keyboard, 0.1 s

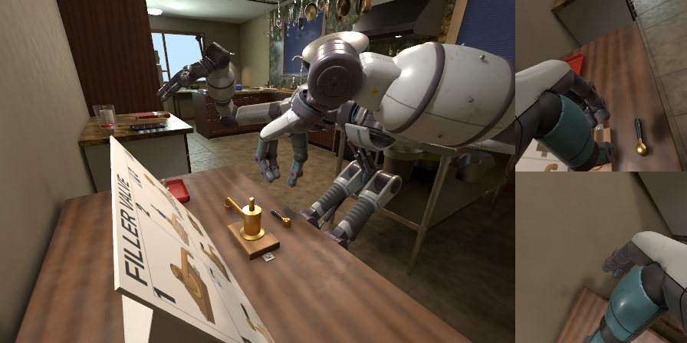R -326 41 941, -24 36 -90, -80 44 39, 119, tips 21 -14 152, 30 130 154, 6 130 155. L 56 222 500, 2 100 0, 74 -2 -67, 32, tips 21 -32 153, 33 -84 155, 9 -84 154. Camera 375, 0 39 92, 100 1 0

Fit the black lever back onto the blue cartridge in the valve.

L> d7 f4 w4 q8
